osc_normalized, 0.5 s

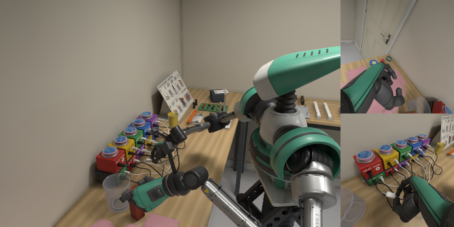R 524 -176 143, 46 27 -85, 23 -96 -18, 0, tips 17 38 106, 20 53 107, 7 45 63, -10 43 56, -22 42 50. L 545 235 353, 50 -73 -47, -76 -63 18, 15, tips 17 -26 106, 17 -68 107, 6 -44 74, -10 -40 66, -21 -39 60. Base. Camera 415 858 895, 1 -90 -43, -100 1 -4

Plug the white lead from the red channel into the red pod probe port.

[0.354, -0.197, -0.023, 0.085, 0.063, -0.550, 1.00, 0.000, 0.000, 0.000, 0.000, 0.000, 0.000, 0.000, 0.000, 0.000, 0.000, 0.000, 0.000, 0.000, 0.000, 0.000, 0.000, 0.000, 0.000, 0.000, 0.000, 0.000, 0.69, 0.000, 0.000, 0.000, 0.000, 0.000, 0.000, 0.000, 0.000, 0.000, 0.000, 0.000, 0.000, 0.000, 0.000, 0.000, 0.000, 0.000, 0.000]
